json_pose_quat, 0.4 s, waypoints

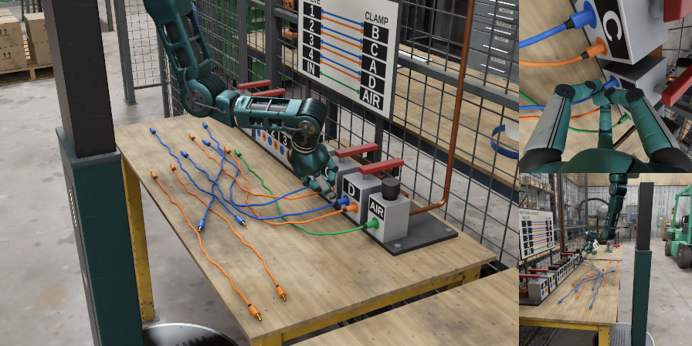R 417 -226 900, 53 -5 -85, 52 -77 38, 10, tips 0 -14 153, -10 -6 133, -12 7 152. Base. Camera -299 -1374 1605, 37 82 -44, 91 -42 -2
{"arm": {"position": [0.417, -0.226, 0.900], "rotation": [0.119, 0.906, 0.321, 0.250], "gripper": 0.010, "thumb": [0.000, -0.014, 0.153], "index": [-0.010, -0.006, 0.133], "middle": [-0.012, 0.007, 0.152]}, "base": [0.000, 0.000, 0.000]}

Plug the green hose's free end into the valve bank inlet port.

{"arm": {"position": [0.408, -0.069, 0.916], "rotation": [0.097, 0.854, 0.420, 0.290], "index": [-0.009, -0.005, 0.134], "middle": [-0.013, 0.008, 0.151]}}
